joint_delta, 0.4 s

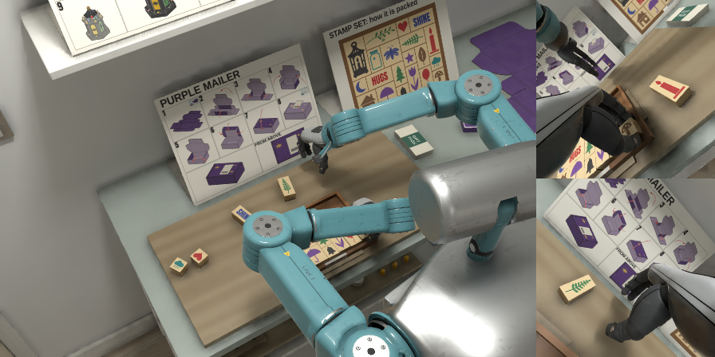R joints 111 23 -106 90 62 -67 79, 625 -91 102, 0 0 -100, 100 -5 0, 55, tips 15 11 124, 21 82 125, 4 81 125. L joints 98 1 -100 116 47 -94 108, 405 -70 50, 1 1 -100, -99 14 -1, 26, tips 16 -27 124, 21 -68 126, 4 -69 125. Torso joints 230. Base. Camera -128 547 1182, 55 -36 -76, -60 -80 -5

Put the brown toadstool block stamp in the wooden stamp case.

R500500500500500500500526t500487500i500513500m500514500 L500500499502500499501502t500501500i500499500m500499500 B500500500
